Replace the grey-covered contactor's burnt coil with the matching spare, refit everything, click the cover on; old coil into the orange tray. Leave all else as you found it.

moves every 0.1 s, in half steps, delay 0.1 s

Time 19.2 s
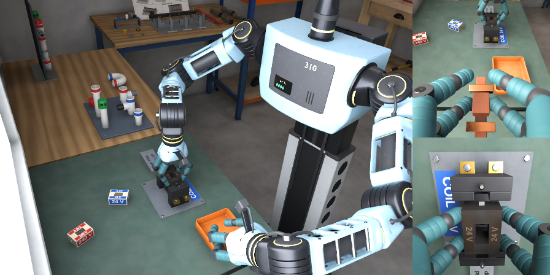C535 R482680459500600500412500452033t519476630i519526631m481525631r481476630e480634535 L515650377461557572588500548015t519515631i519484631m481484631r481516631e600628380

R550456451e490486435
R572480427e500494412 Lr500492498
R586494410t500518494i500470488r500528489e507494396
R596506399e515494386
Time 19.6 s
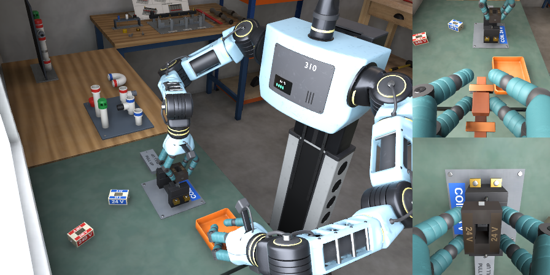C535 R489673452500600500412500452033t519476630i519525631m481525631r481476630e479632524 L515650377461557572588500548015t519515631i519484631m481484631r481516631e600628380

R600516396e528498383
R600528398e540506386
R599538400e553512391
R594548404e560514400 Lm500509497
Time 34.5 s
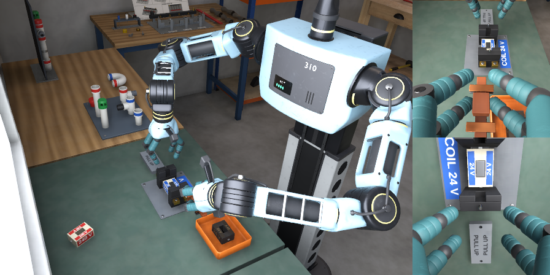C535 R471674478500600499412500452048t519467631i519532631m481532631r481468630e478618557 L497659420463563568588500548015t519515631i519484631m481484631r481516631e592639391

R446562607 L449526633494500499500
R456566588 L449526633494498499500e441516554
R467560567 L449524633493498498500e438512560
R479544546 L452526626
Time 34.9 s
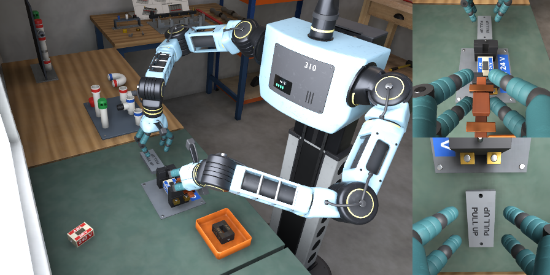C535 R463683493500600500412500452048t519467631i519532631m481532631r481468630e482613567 L489663441464565566588500548015t519515631i519484631m481485631r481516631e583642398

L455528615494500499500
L464534595
L474540569497500500500
L485538541
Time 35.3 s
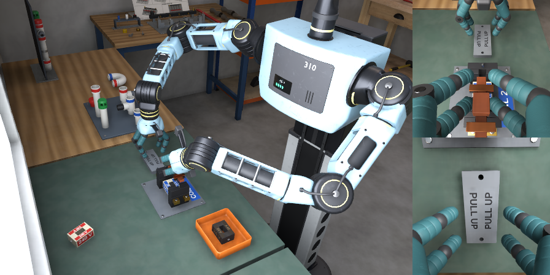C535 R460687498500600500412500452048t519467631i519532631m481532631r481468630e483613569 L482668458464567565588500548015t519515631i519484631m481485631r481516631e575642406

L494526521
Lr500487496
hold
hold
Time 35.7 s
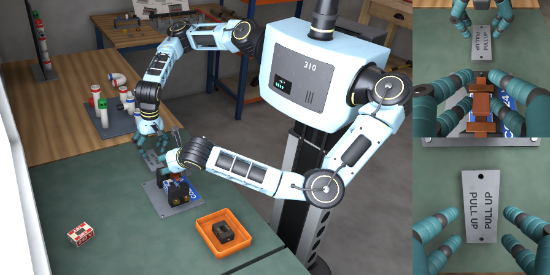C535 R460687498500600500412500452048t519467631i519532631m481532631r481468630e483613568 L480672462464568564588500548015t519515631i519484631m481485631r481516631e574643408

hold
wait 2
R503498497
hold
Lr500487495
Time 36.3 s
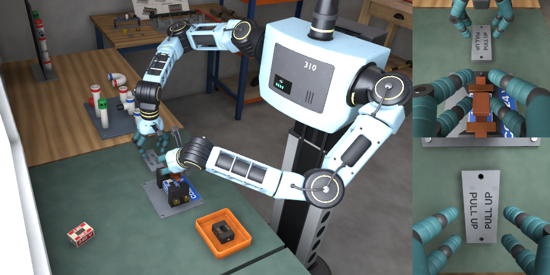C535 R460687498500600500412500452048t519467631i519532631m481532631r481468630e483613568 L480672462464568564588501548015t519515631i519484631m481484631r481516631e574643409

hold
hold
R504500499t500494500i500507500m500507500r500493500 L503508500499500498500
L502518499499502496500
L501522502
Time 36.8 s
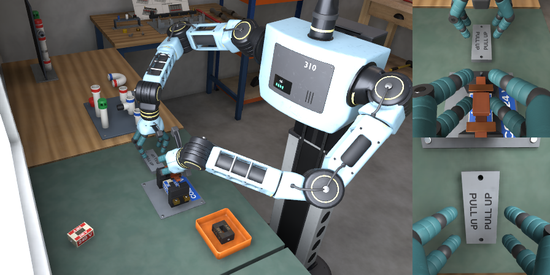C535 R461687497500600500412500452056t519463631i519536631m481536631r481464631e483613568 L480673462465568564588500548015t519515631i519484631m481484631r481516631e574643409

R503500500 L500520503503502497500
R503512500 L501516502510500502500
R504526499 L503514497516500507500
R504542499 L505512493518500509500
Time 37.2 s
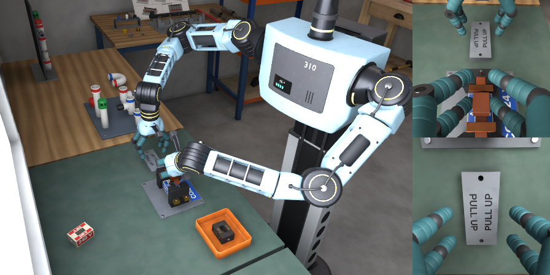C535 R461689497500600500412500452060t519462631i519538631m481538631r481462630e483613568 L480676462466566567588498547015t519515631i519484631m481484631r481516631e574644410

R504548499 L505512493518500509500
R504548499 L506516495512500508500
R503542500 L505522496r500487494
R503528500 L504526499
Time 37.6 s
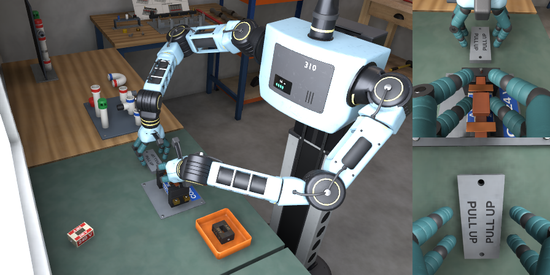C535 R461696497500600500412500452060t519462631i519538631m481538631r481462630e483617566 L480678461463559572588498547015t519515631i519484631m481484631r481516631e577647411

L504526499
L504520499
Lr500487495
hold
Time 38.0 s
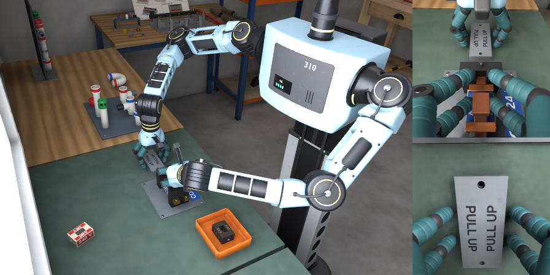C535 R461698497500600500412500452060t519462631i519538631m481538631r481462630e483617566 L480682461463559572588499547015t519515631i519484631m481484631r481516631e577647411

hold
hold
Rt500511500i500489500m500489500r500511500 Lt500512500i500488500m500500497r500500497
Rt500508499i500488499m500488499r500512499 Lt500513500m500497497r500503497
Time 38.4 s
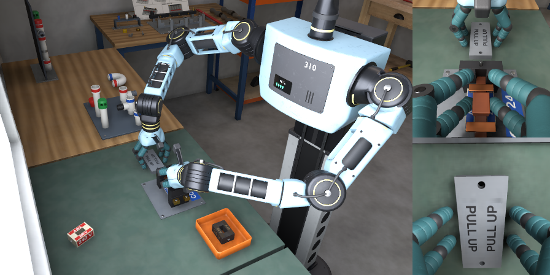C535 R461698497500600500412500452057t519463631i519537631m481537631r481463631e483617566 L480682461463559572588499547019t519517631i519483631m481484631r481516631e577647412

Rt500504500i500496500m500496500r500504500 Lm500495498r500505498
Rt500501500i500499500m500499500r500501500 Lm500494499r500506499
Rt500514497i500481496m500481496r500519496 L503498500m500492501r500508501
Rt500526492i500463487m500463487r500537487 Li500499500m500492502r500508502
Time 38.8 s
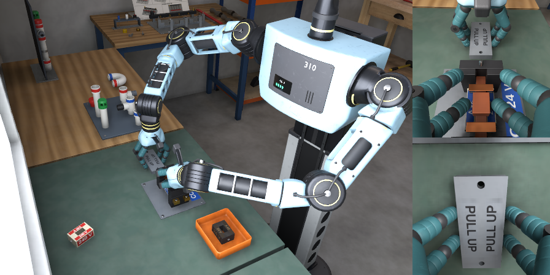C535 R461698497500600500412500452046t519469631i519531631m481531631r481469630e483617566 L480682461463559572588499547039t519528631i519473631m481478629r481522629e577647412

Rt500531487i500455478m500455478r500545478
Rt500530489i500456479m500456479r500543480
R503486500t500527490i500457480m500458480r500541481 L503488500m500498501r500502501
R503464500t500526491i500459482m500459482r500539483 L503468500
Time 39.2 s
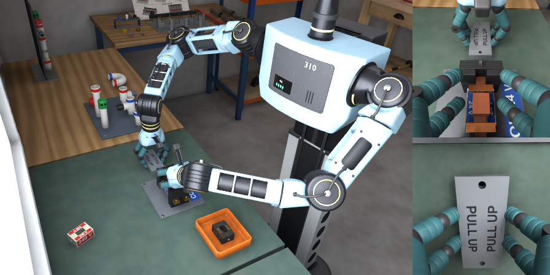C535 R461698497500600500412500452043t519471630i519531631m481530631r481471630e483617566 L480682461463559572588499547040t519528631i519472631m481473631r481528631e577647412

R503436497t500525492i500460483m500460483r500538484 L505448496
R505408496i500461483m500461483r500537484 L511436491
R512394483t500524492i500461484m500462484r500537485e493468504 L522438476e514494476
R523394462e486482486 L541450453
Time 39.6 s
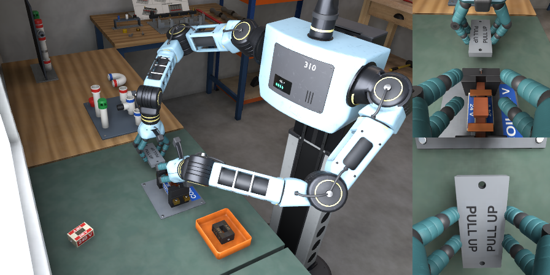C535 R461687497500600500412500452043t519471630i519531631m481530631r481471630e483613568 L481674460463559572588499547040t519528631i519472631m481472631r481528631e578646409

R539410434e477506460 L559464427
R554432403e468532428 L575472406501500502500
R566458382i500462484r500536485 L584474394501500502500
R572480370 L590474389
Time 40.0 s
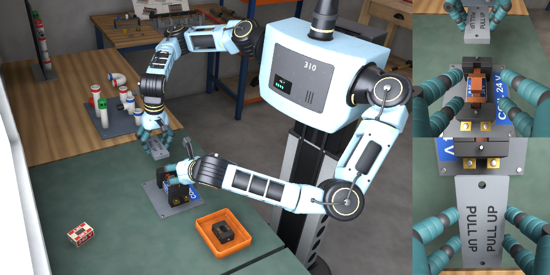C535 R468675484500600500412500452043t519471630i519531631m481530631r481471630e479616560 L491669448462558572588499548040t519528631i519472631m481472631r481528631e588647401

R573494372t500523493 L590474389501500502500
R569500377 L589476392501500502500
R560506398 L580478405
R544510424 L567482424501500502500
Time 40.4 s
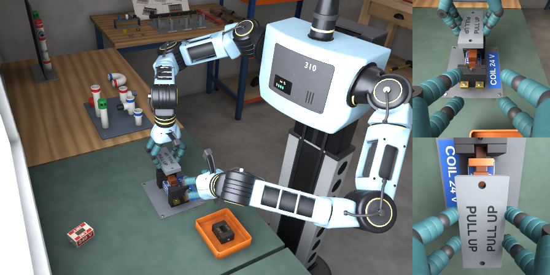C535 R478674465500600500412500452043t519471630i519531631m481530631r481471630e476624542 L504665431461558571588500548040t519528631i519472631m481472631r481528631e601645393

R530514454 L547488448
R515510477 L527492470
hold
L505498496
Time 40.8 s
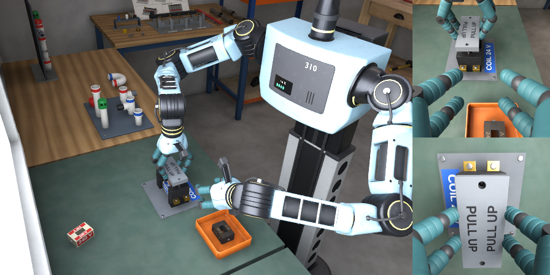C535 R481676459500600500412500452043t519471630i519531631m481530631r481471630e476627536 L509663424460557572588500548040t519528631i519472631m481472631r481528631e607644390

hold
hold
R503504503
R503512503500500503500
R503518503
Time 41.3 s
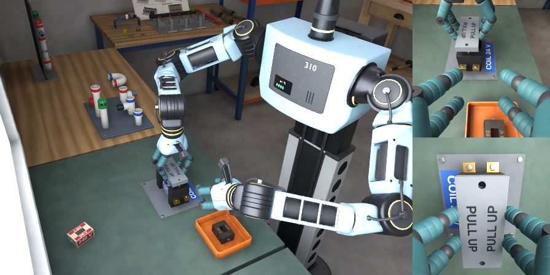C535 R481677459500600500412500452043t519471630i519531631m481530631r481471630e476627536 L509664424460557572588500548040t519528631i519472631m481472631r481528631e607644390

R503522503
R504524502
R501526502
R501526502
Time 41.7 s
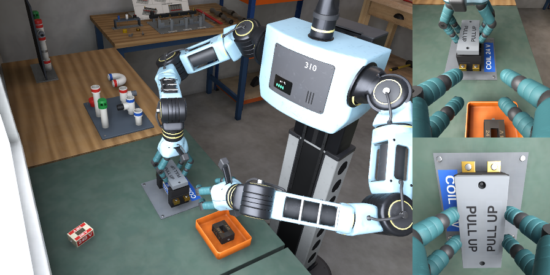C535 R481680460499600500412499452043t519471630i519531631m481530631r481471630e477628536 L509664424460557572588500548040t519528631i519472631m481472631r481528631e607644390

R501526502
R501526502
hold
R503516500
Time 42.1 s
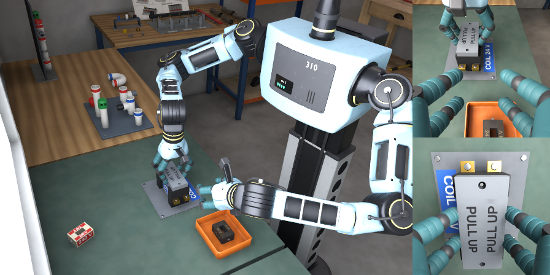C535 R481681460498600499412498452043t519471630i519531631m481530631r481471630e477628536 L510663424460557572588500548040t519528631i519472631m481472631r481528631e607644390

R503508500
R503500500
R503496500
R503494500
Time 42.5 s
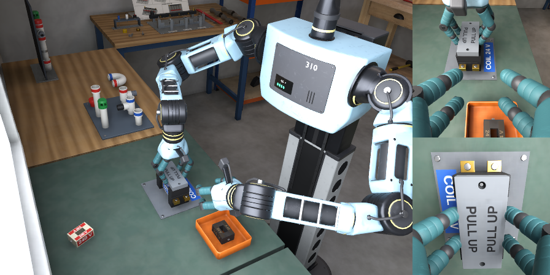C535 R481681460499600500412499452043t519471630i519531631m481530631r481471630e477628536 L509664424460557572588500548040t519528631i519472631m481472631r481528631e607644390

hold
hold
hold
Rt500512497i500480495m500480495r500519495
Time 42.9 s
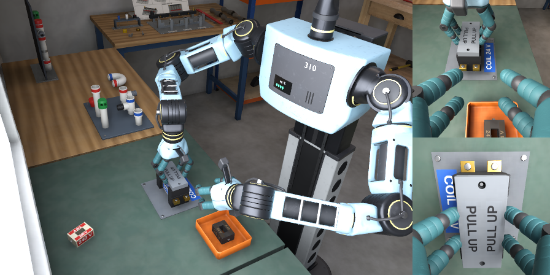C535 R481681460499600500412499452045t519470630i519531631m481531631r481470631e477628536 L509664424460557572588500548040t519528631i519472631m481472631r481528631e607644390

Rt500500499i500499500m500499500r500499500
Rt500498500i500502500m500502500r500498500
Rt500496500i500504500m500504500r500496500
Rt500490501i500510500m500510500r500490500
Rt500490501i500510500m500510500r500490500
Rt500493501i500506500m500507500r500493500
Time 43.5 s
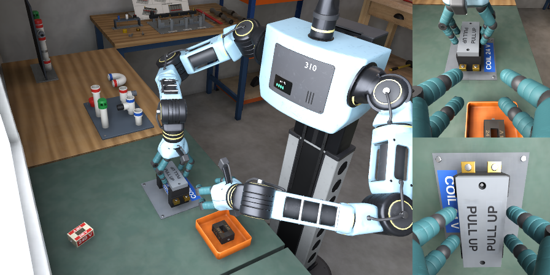C535 R482680460499600500412499452061t519461631i519539631m481539631r481462631e477628536 L509664424460557572588500548040t519528631i519472631m481472631r481528631e607644390

Rm500502500
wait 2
R501488502
R501470502e492484499
R497454505496500498500
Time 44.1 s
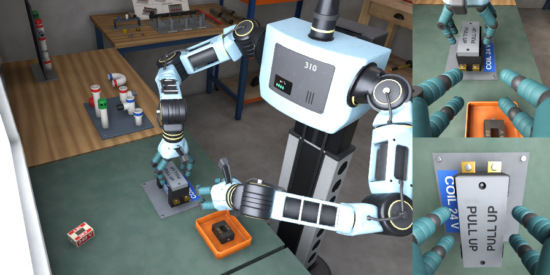C535 R482680460499600500412499452066t519459631i519541631m481541631r481460631e477627536 L509664424460557572588500548040t519528631i519472631m481472631r481528631e607644390

R489450512491500495500
R478454521481500490500
R467462530473500483500
R461470538465500480500
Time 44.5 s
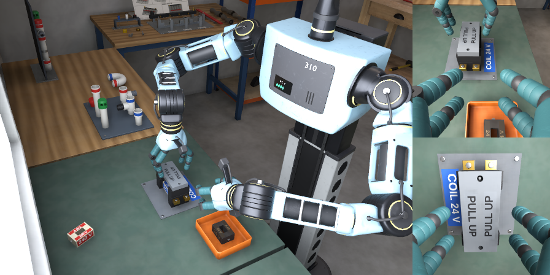C535 R480673461502600494412499452066t519459631i519541631m481541631r481459631e476624542 L509664424460557572588500548040t519528631i519472631m481472631r481528631e607644390

R455472543460500476500
R452474542457500476500
R451474544457500476500
R451474544457500476500
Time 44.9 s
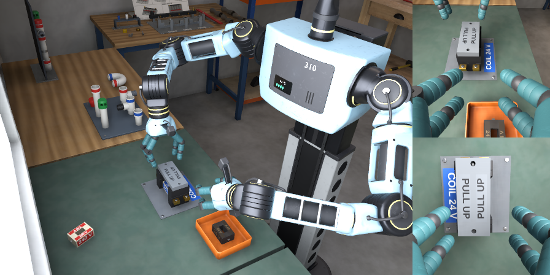C535 R473668467514595474412500452066t519459631i519541631m481541631r481459631e479618558 L509664424460557572588500548040t519528631i519472631m481472631r481528631e607644390

R451474544455500477500
R448474544455500477500
R448474544455500477500
R449474542457500476500
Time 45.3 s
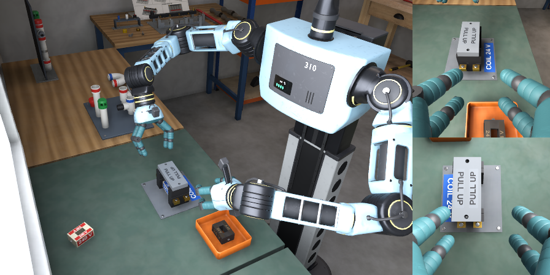C535 R466664473526584453413500451066t519459631i519541631m481541631r481459631e483612569 L509664424460557572588500548040t519528631i519472631m481472631r481528631e607644390

R452476540458502478500
R458478535462502479500
R466482528469502484500
R478486521478500489500
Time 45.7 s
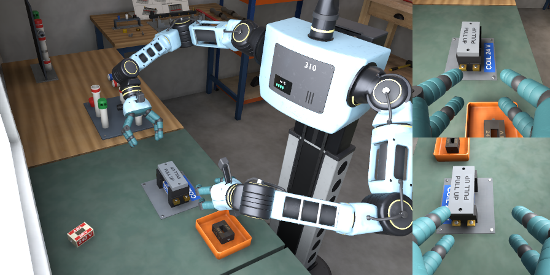C535 R458661478535569436412500452066t519459631i519541631m481541631r481459631e486609573 L509664424460557572588500548040t519528631i519472631m481472631r481528631e607644390

hold
R497494505493500498500
R501498502
hold
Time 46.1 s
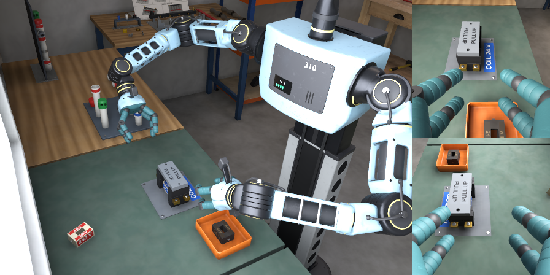C535 R456659480537562431412500452066t519459631i519541631m481541631r481459631e486609573 L509664424460557572588500548040t519528631i519472631m481472631r481528631e607644390

hold
hold
hold
hold
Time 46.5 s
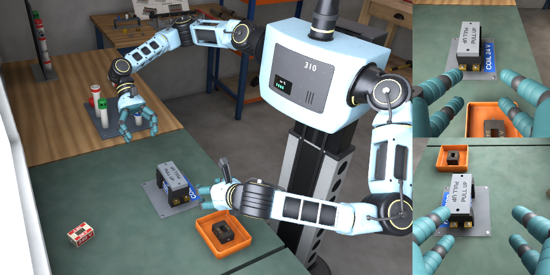C535 R456659480537562431412500452066t519459631i519541631m481541631r481459631e486609573 L509664424460557572588500548040t519528631i519472631m481472631r481528631e607644390

hold
hold
hold
hold
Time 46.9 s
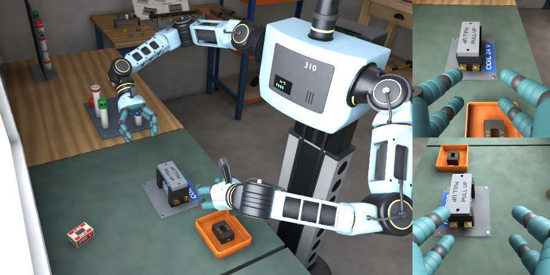C535 R456659480537562431412500452066t519459631i519541631m481541631r481459631e486609573 L509664424460557572588500548040t519528631i519472631m481472631r481528631e607644390

done
